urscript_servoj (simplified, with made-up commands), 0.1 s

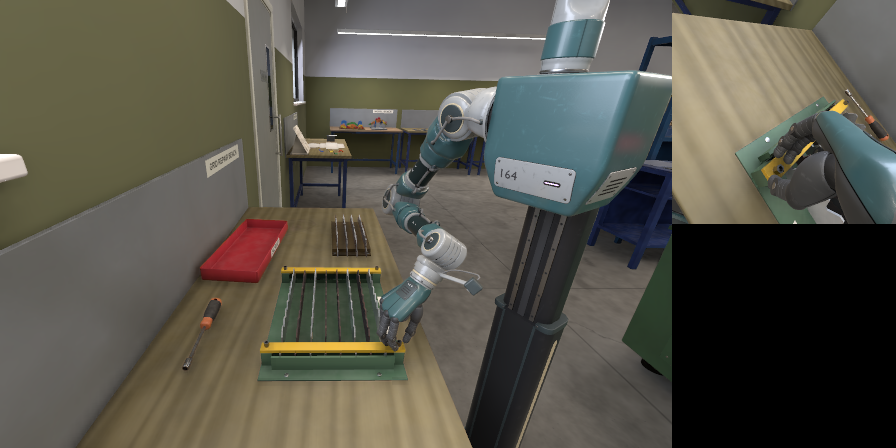R joints -8 41 -57 133 -21 -80 71, 272 -81 61, 0 -1 -100, 100 -5 0, 21, tips 15 29 124, 23 65 125, 6 65 125, -10 40 66, -22 39 59. Torso joints 878. Base. Camera 669 304 553, -47 -80 -38, -86 50 2
servoj([-0.1412, 0.7228, -1.0007, 2.3256, -0.3693, -1.4045, 1.2314])
rq_move(200)
set_thumb([0.015, 0.029, 0.124])
set_index([0.023, 0.065, 0.125])
set_middle([0.006, 0.065, 0.125])
set_ring([-0.010, 0.040, 0.066])
set_little([-0.022, 0.039, 0.059])
set_torso([0.878])
set_base([0.000, 0.000, 0.0000])

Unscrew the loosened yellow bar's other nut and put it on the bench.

servoj([-0.1606, 0.6847, -0.9952, 2.3191, -0.4162, -1.4578, 1.2654])
rq_move(199)
set_middle([0.006, 0.066, 0.125])
set_little([-0.021, 0.039, 0.059])
